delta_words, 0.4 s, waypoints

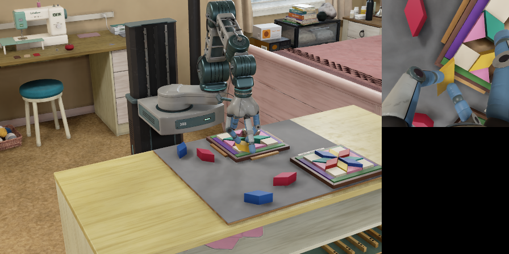R 160 731 1644, 0 100 -1, 98 0 19, 14, tips 0 -16 158, 110 0 149, 0 17 158, -111 0 149. Base. Camera 825, -1 38 92, 100 3 0

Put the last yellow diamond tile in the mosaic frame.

R right 16 away 107 tipaway 1 cw 18 close 14t500505498i500500500m500494497r499500499 B500500500
